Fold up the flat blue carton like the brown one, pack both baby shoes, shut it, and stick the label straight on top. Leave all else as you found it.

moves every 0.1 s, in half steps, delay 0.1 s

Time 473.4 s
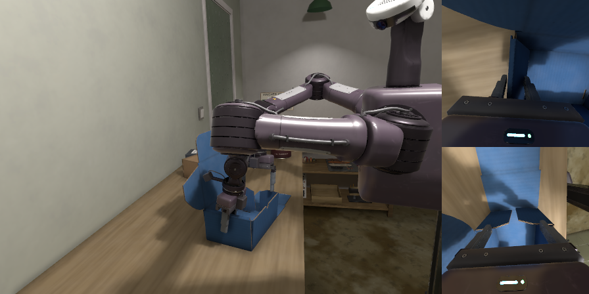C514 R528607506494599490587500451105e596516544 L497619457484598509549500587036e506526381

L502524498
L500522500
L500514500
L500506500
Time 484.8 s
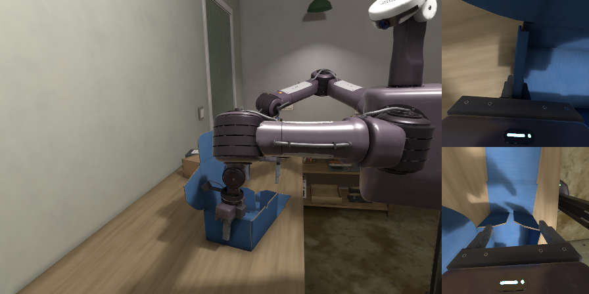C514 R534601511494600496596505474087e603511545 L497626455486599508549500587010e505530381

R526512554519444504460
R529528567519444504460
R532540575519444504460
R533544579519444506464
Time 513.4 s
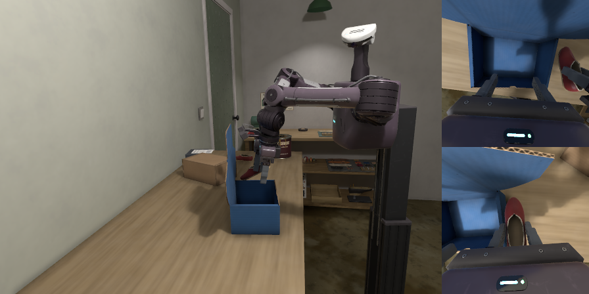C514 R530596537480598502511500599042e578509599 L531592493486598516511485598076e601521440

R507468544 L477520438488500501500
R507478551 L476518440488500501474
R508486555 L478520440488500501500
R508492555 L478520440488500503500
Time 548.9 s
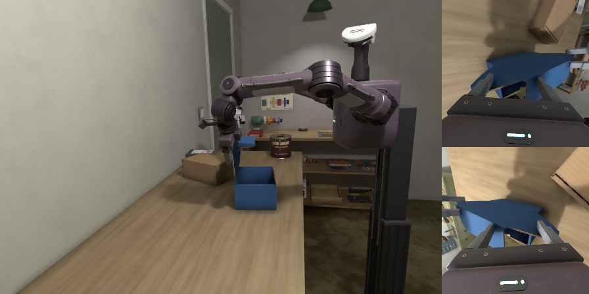C514 R514574574496583444499556583095e584516654 L507574518511583555522444580095e578510465

R512512503493534495500 L514514501503466494500
R514514501490534497500 L514516501508466495500
R514514501486534499500 L514518502514464497500
R514514499484534502500 L515518504514464499500
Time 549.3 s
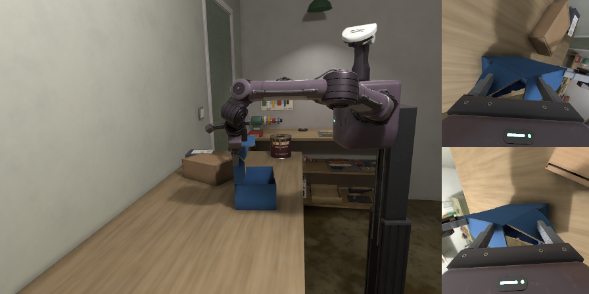C514 R516575574485579440517562577096e588521662 L510575518501579562503438579096e584516454

R512516497484534504500 L513518505514466499500
R508516495485532506500 L511518505516468500500
R506516495483528506500e523528524 L507518505518470502500
R503516494481526508500 L505520508521472504500
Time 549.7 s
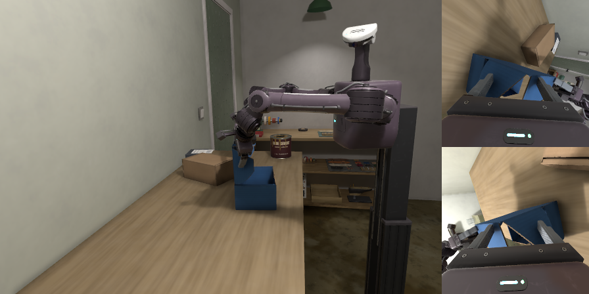C514 R518576572466569436530573562096e595529671 L512576520484569571487427567096e595527442

R503516492479524510500 L505518510523474504500
R501516494481518510500 L505516508521480504500
R500514496483510510500 L501516506517488504500
R498514496485508510500 L499516506517492504500
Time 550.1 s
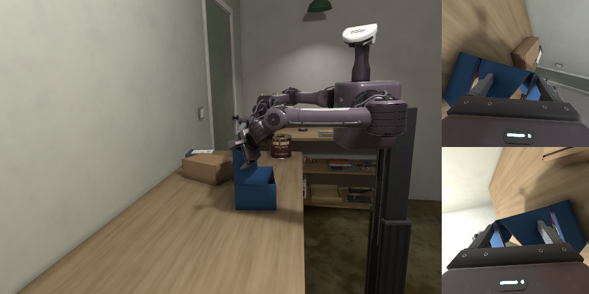C514 R519577570449554433532584543096e601536676 L513577522468553578481415550096e606534436

R500512496485506510500 L501514506517492504500
R512510497490500505500 L512512503510498503500
R526506497496494500500 L526510497504504500500
R538506496496486500500 L538510496504512498500
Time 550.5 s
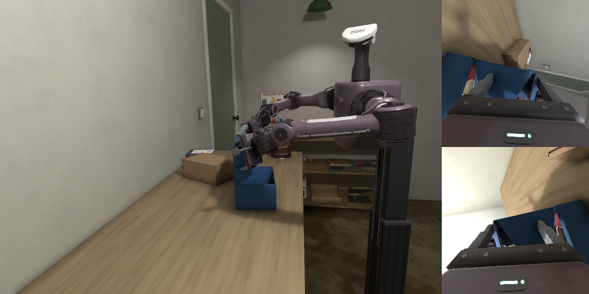C514 R519578569443542429525591533096e604541679 L513578523463541583485409538096e610537434

R544508495494480503500 L544510495506520499500
R550514495494476503500 L550516495506524499500
R553518492494474503500 L554520494506526499500
R557526492494472503500e513504507 L558528496504526500500
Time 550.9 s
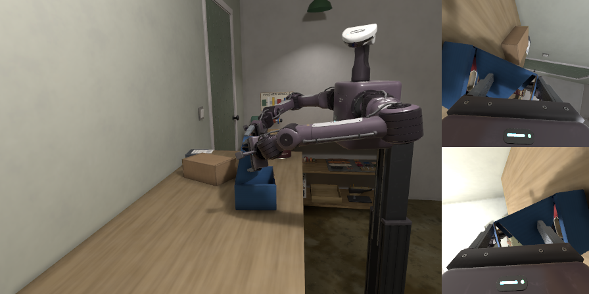C514 R528579568453538420519593533095e609543681 L522579522475537589491407536095e614538432

R557532492494472501500 L558534496504526500500
R553538490496478500500 L554540496504522498500
R548540493500484500500 L548542497500516498500
R542540496508486497500 L542542496492512499500
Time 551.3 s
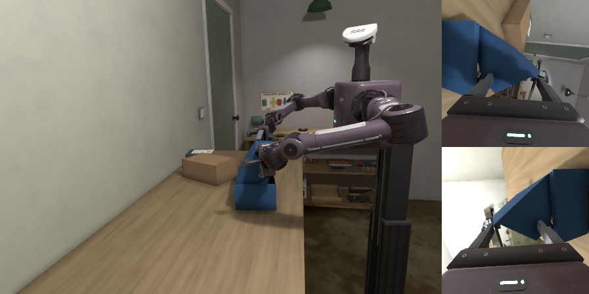C514 R541586566469533411511595531095e613545683 L535587520493533594498405532095e616539432

R534536498512488497500 L534536494486510498500
R520522500510494497500 L518522498
L506508501494502499500
hold
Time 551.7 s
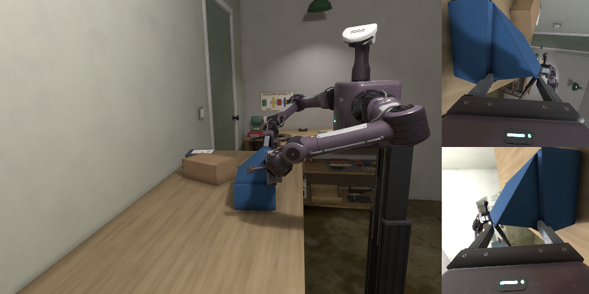C514 R546592566475539411510592537095e613545683 L541592518498538592500408538094e616538432

hold
R503478506512502497500 L490478497488502499500
R505456512523504493500 L477454488474504501500
R505448513527504493500 L472444485470506501500
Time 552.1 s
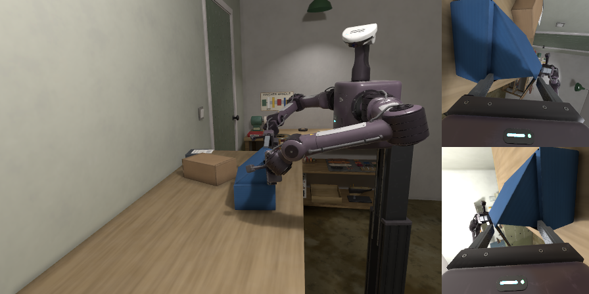C514 R547589566475544414512590543095e613541683 L539589518500544590500410544094e613537433

R507446511525504493500 L470444485468506499500e446464524
R512436499519506494500 L443452494464512500500e404444546
R517426486513508495500 L414464505460518502500e370424582
R516422482512508495500 L404500522460516504500
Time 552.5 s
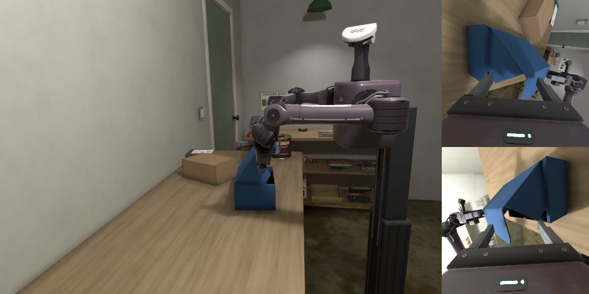C514 R549576567474560424519580556095e609532682 L528578515505566575505425566094e595525443

R516418482512506495500e471446477 L406544538462508504500
R519424470512506497500e462442466 L414576545464502504500
R517436452510508497500e453446457 L424586546466500506500
R509462431504506500500 L452586559460500506500
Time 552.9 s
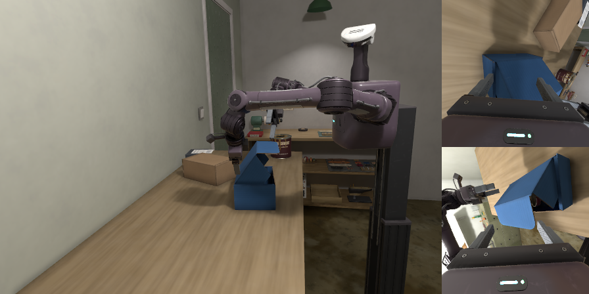C514 R551559561472567431525574562095e601520675 L507589523508584553510446584094e574520466

R497488416498504500500 L484584574452500507500
R492500410496504500500 L506586580452500507500
R493502412496504502500 L518586575456500507500
R496500442496502502500 L517558548472500505500
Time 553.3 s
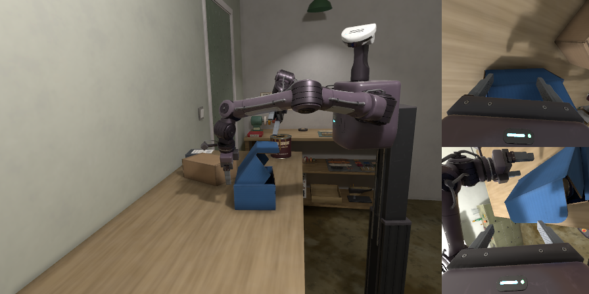C514 R550556542470567432528574561095e588516659 L503608539504597522512478597094e565522489

R502500478 L510520517490500503500
hold
hold
R502498500 L506498499
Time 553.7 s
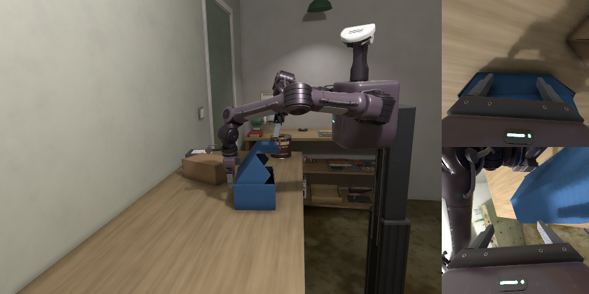C514 R549557537469566431527576560095e586517657 L505613543502599514513486598094e564523492

hold
R502514502 L504500502
R510550501e496520502 L514500501
R510574501498500502500e495538509 L518498498
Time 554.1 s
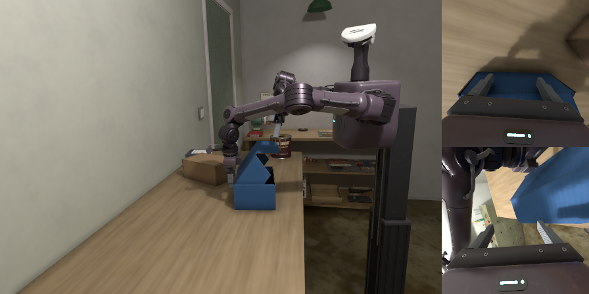C514 R549559537469565431527576559095e586518658 L505613543502599514513486598094e564523491

R496574504490504505500e500554518
R477564509487508505500 L508498499
R457554513487512507500
R441542514489514507500
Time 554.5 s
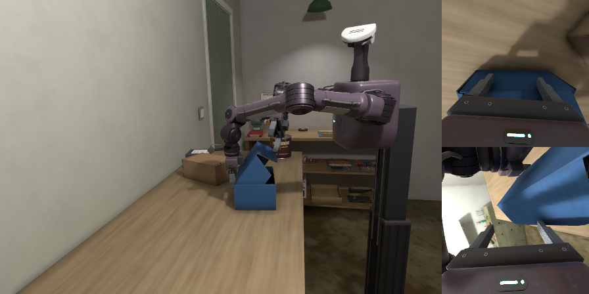C514 R548574538465561429527580554095e586527661 L507612542502599514513486598094e564522489

R435526513492512505500
R443514508500506500500
R464510498513498493500
R489508489525492487500
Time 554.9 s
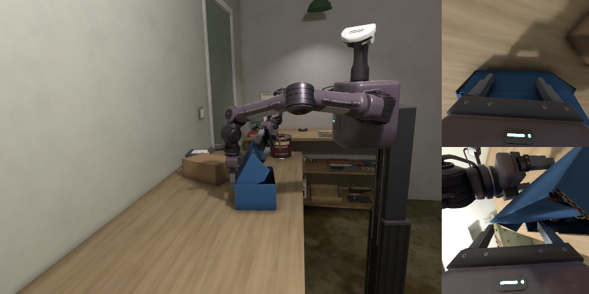C514 R534580540458556429529583548095e586534662 L507612543502599514513486598094e564522489

R509510487529490487500
R525522489527490489500e477466454
R540538494519492492500e487484473
R548552499513494495500
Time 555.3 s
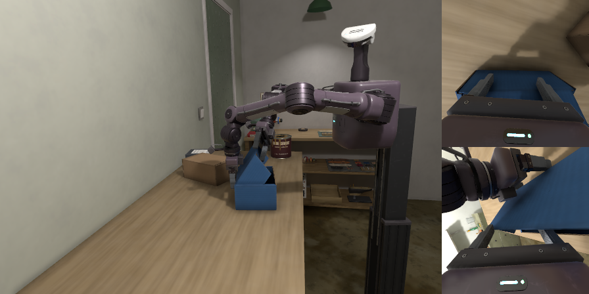C514 R536583538469573438532569565095e580526651 L507612542502599514513486598094e564522489

R546562499512496495500 L502500500
R534556498510498495500
R514534499
R502516500
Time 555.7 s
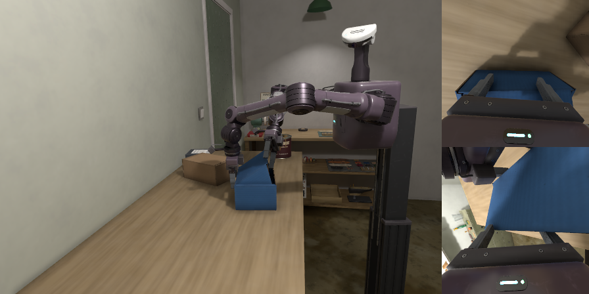C514 R545594537474577441531564570095e579529650 L507612543502599514513486598094e564523490

hold
hold
R502502502502500500500
R504504504506500499500
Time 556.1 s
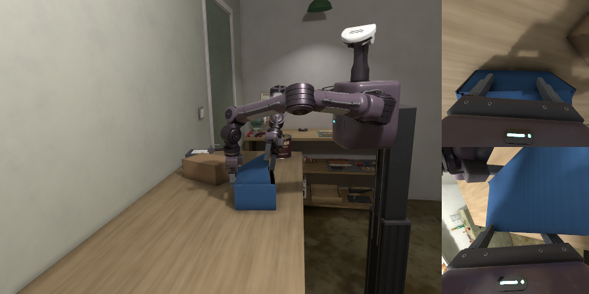C514 R544595537474577442532564570095e579529650 L507613542502599514513486598094e564523490

R511512505515498494500
R517518506525496489500
R519520506529498489500
R517520506531498489500 L497490490502500500500
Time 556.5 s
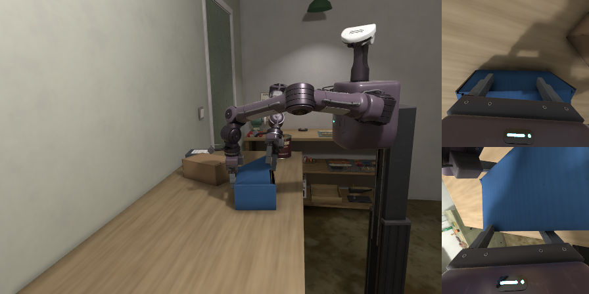C514 R547598538481586453534550579095e576525642 L507613542502599514513486598094e564523489

R515520506533496488500 L479464468510500499500
R513518507533492488500 L466446445520498498500
R511516505533492488500 L472444425526498497500
R509516505533492488500 L487450413524500497500
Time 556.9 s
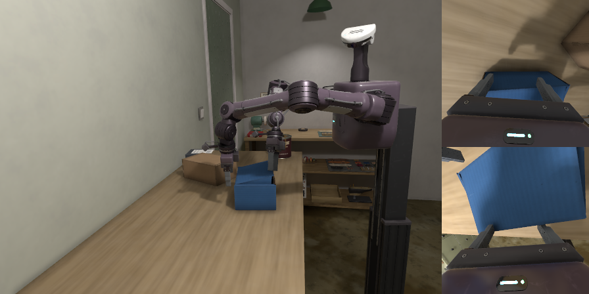C514 R549602540491596475534526590095e573520627 L501603531503596527511473596094e567520481

R509520505535490488500e500474405 L502456405
R507520505535490490500e507470399 L514462404
R505518506531490491500e515474398 L520466403498500500500
R503514506525492493500e519482414 L520472419
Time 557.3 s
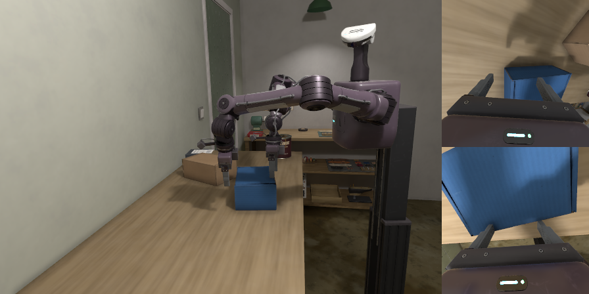C514 R550606540499600498529503596095e573515612 L501596512504595532512468594094e572517472

R503506506514496497500e511494453 L512484461498500500500
L505496493
L501502506
R503510506
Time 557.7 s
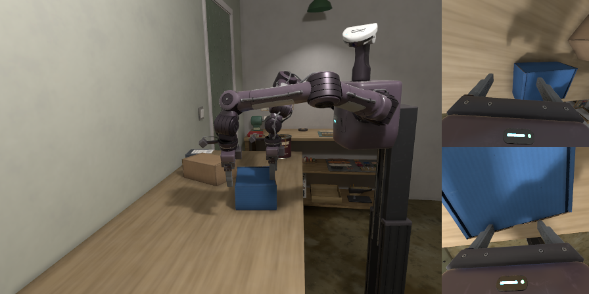C514 R549606540502600505527495596095e576512602 L503593504504595531512469594094e575515467

hold
hold
L504496500
hold
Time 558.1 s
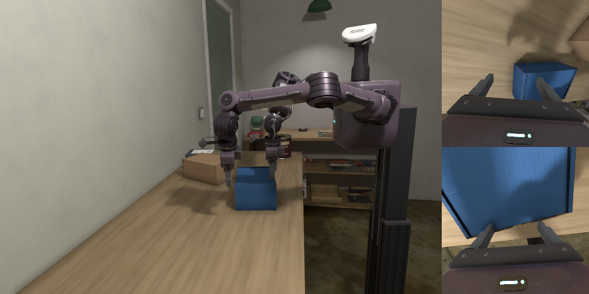C514 R549606540502600505526495596095e576512602 L503593504504595531512469594094e575515467

hold
hold
R497470524500504504460e510466515 L510498499498500500460
R485438548495508509460e514444553 L515496494498500500460
R472446575485514514460e507464602 L517492494500500500460
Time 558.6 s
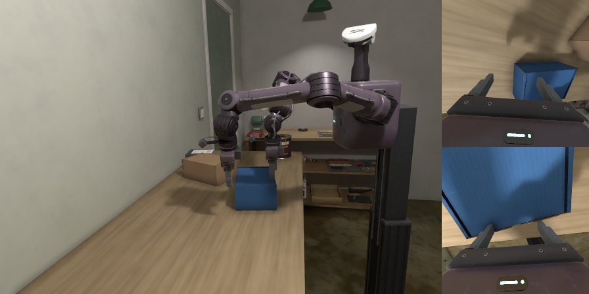C514 R548601543500600504528496596095e577506609 L504593503504595530512469594094e576515466

R464476600478520516500e504494636 L520492498
R460492613474522519460e510518652 L518494498500498500460
R456498613476522521460 L516496496500498500460
R455498607476522521463 L515498492500500500468
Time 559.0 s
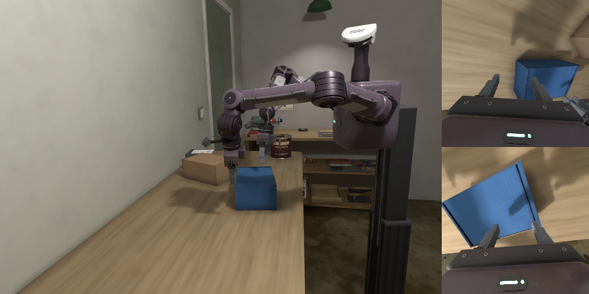C514 R539596565486598489541516590056e581507641 L507592501503595531511469594055e578514462

R457496605476522519500 L517498488
R457496605476522521500 L517496488
R455496609476522521500 L517494490500498500500
R456494611476522521500e578542592 L515494494
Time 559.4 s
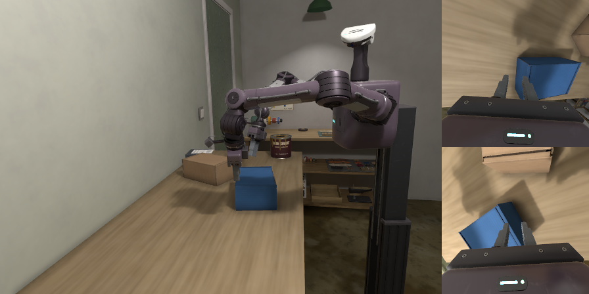C514 R530596586470592476550536578026e591513663 L509591499504595531511469594030e580514460

R456494613476522521500e581542578 L515496494
R456494613476522519500e579542564 L515496492
R456496611474522519500e574544550 L515496492
R453494610474522521500e567544539 L515496490
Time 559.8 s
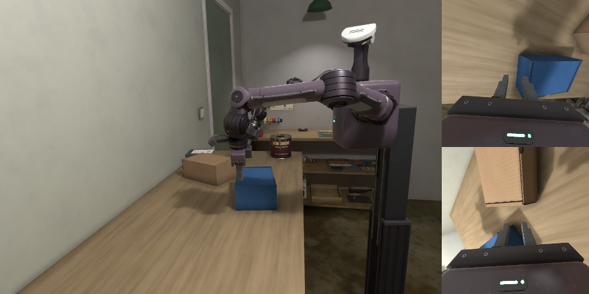C514 R519595614450579465555560558026e615525684 L512590497503595531510469595030e583514456

R456494611476522521500e557536528 L517496490498498500500
R456498611476522521500e546528519 L517496490
R456504611476522521500 L515496490
R457510609476522521500 L515496490
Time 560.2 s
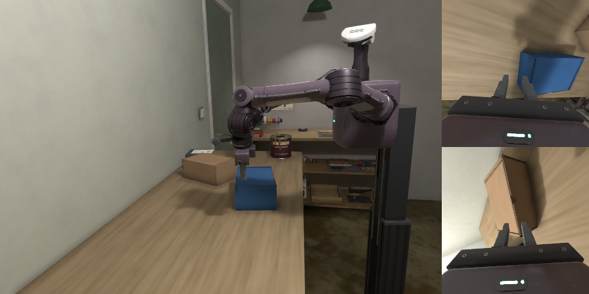C514 R508595639432563462552578535026e627532689 L515590495503595530509470595030e586514453

R457516609476522521500 L515496490
R457516611476522521500 L515496490
R457516609476522519500 L515496490
R459516609476522519500 L515496488
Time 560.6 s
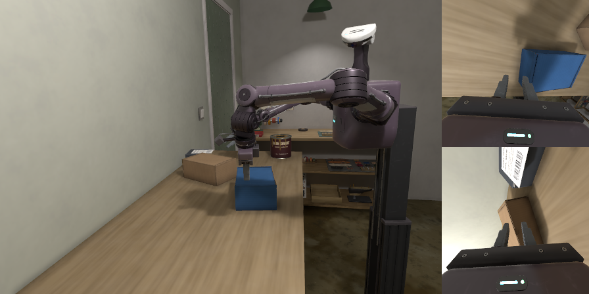C514 R500598661419547464545588514026e628536689 L518589494503595530510470595030e588514452

R462516601478522518500 L515498490500498500500
R478508559487514513500e466522487 L512498495
R496500515
hold
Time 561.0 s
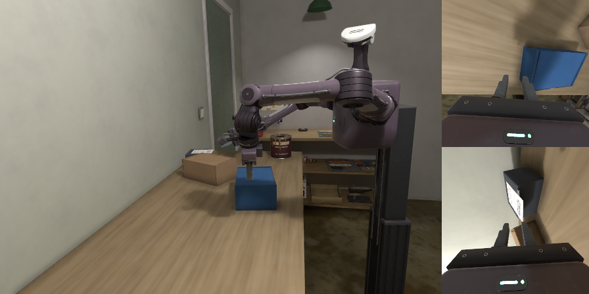C514 R492601682410531470534594495026e621542687 L520589492503595530509470595030e590515449

R503496494500500500500
R502498496
hold
hold
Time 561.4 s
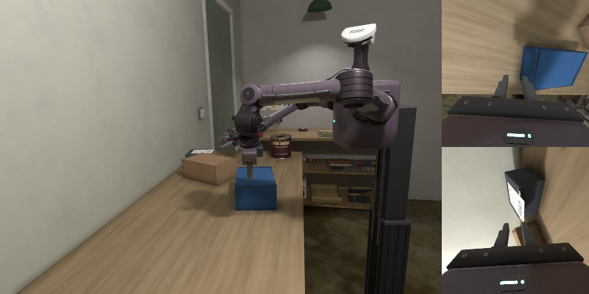C514 R492601682410531470534594495026e621542687 L520589492503595530509470595030e590515449

hold
R504496498 L502500498
R504492496 L502500496
R502494496
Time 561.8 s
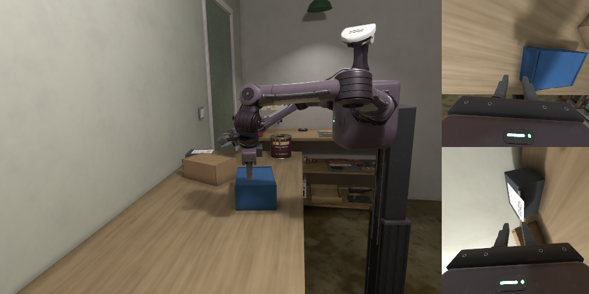C514 R492601682410531470534594495026e621542687 L520589492503595530509470595030e590515449

hold
hold
hold
R492518497500502500500
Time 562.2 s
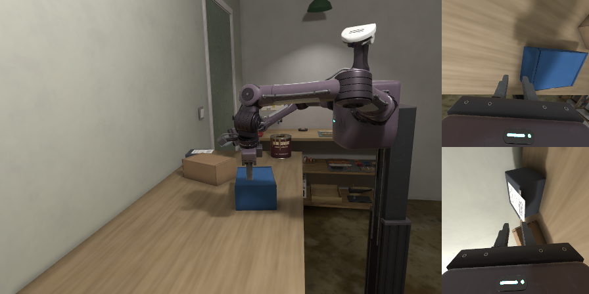C514 R491601681410531470534594495026e621542687 L520589492503595530509470595030e590515449

R479536494500504500500
R475538493
R475530495
R473520495
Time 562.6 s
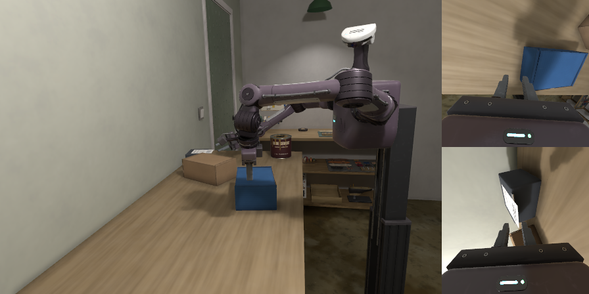C514 R487608681409531472534594494026e616546684 L520589492503595530509470595030e590515449

R473514493
R475506495
R479502496
R484500498
